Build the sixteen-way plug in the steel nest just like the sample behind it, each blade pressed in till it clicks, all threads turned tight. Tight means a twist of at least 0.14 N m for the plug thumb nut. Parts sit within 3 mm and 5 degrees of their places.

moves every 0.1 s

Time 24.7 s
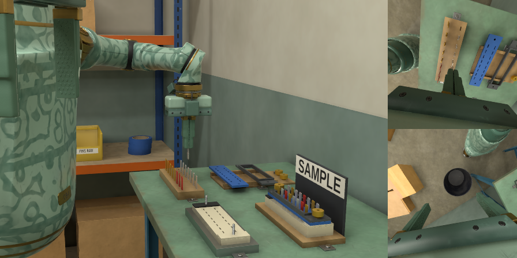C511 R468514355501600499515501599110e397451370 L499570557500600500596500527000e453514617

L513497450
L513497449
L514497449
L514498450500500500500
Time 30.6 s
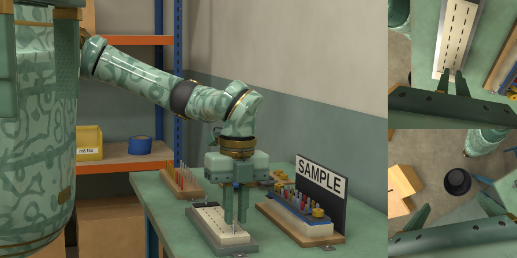C511 R468514354501600499515501599110e397451370 L520585470500600500596500527016e498537539

L499480503
L495480512
L492486523
L488493535
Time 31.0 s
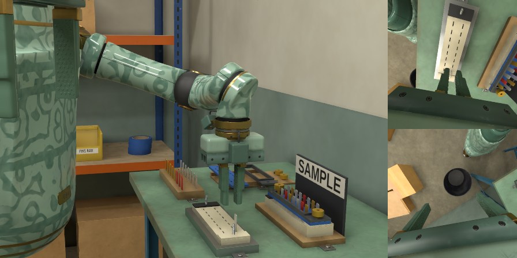C511 R468514354501600499515501599110e397451370 L518579475500600500596500527016e500532545

L484498545
L482500550e492502550
L482500551e488502549
L482500550501500501500e484500549
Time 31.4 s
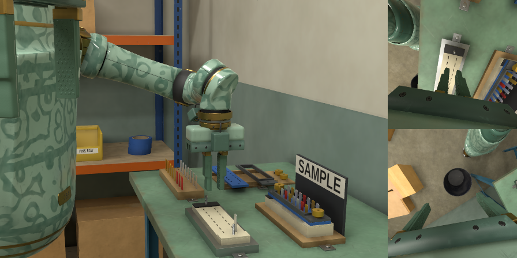C511 R468514355501600499515500599110e397451370 L511578498501600499596500527016e496532567

L482500550
L481501551
L481500551
L482500551
